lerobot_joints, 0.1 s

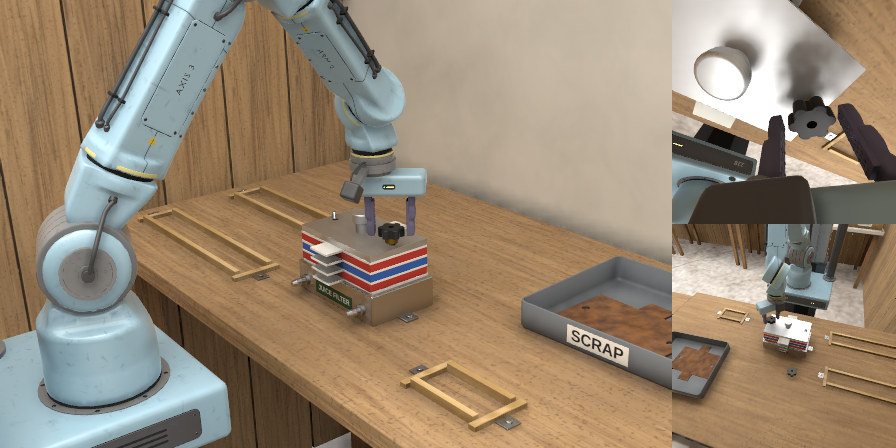R joints 18 27 24 116 -29 46 -42, 503 1 140, 1 0 -100, 73 -69 1, 47. Torso joints 522. Base. Camera -273 -1059 634, 52 78 -35, 82 -57 -5
{"j1.pos": 18.1, "j2.pos": 27.4, "j3.pos": 23.6, "j4.pos": 115.9, "j5.pos": -29.2, "j6.pos": 46.1, "j7.pos": -42.2, "grip.pos": 65, "t1.pos": 522.1, "forward.pos": 0.0, "left.pos": 0.0, "turn_left.pos": 0.0}

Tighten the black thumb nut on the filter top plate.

{"j1.pos": 24.6, "j2.pos": 28.0, "j3.pos": 30.3, "j4.pos": 117.0, "j5.pos": -33.8, "j6.pos": 46.5, "j7.pos": -66.2, "grip.pos": 65, "t1.pos": 522.1, "forward.pos": 0.0, "left.pos": 0.0, "turn_left.pos": 0.0}
